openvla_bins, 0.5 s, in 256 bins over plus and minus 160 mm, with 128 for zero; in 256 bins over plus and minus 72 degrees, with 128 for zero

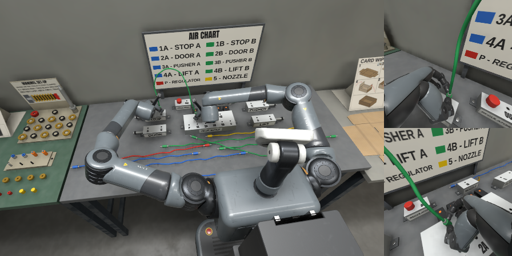R 24 -68 1095, -57 28 77, 62 -47 63, 0, tips 13 35 106, 25 56 110, 6 46 63, -14 43 56. L -178 -107 1121, 51 13 85, 75 41 -51, 2, tips 17 -33 108, 25 -56 109, 6 -46 63, -14 -43 57. Base. Camera 854, -3 -64 -77

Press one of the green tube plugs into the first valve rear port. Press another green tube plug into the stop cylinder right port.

123 120 124 125 127 129 0 128 128 128 128 128 128 128 128 128 128 128 128 129 126 123 128 128 128 0 127 131 130 128 126 129 128 128 128 128 128 128 128 128 128
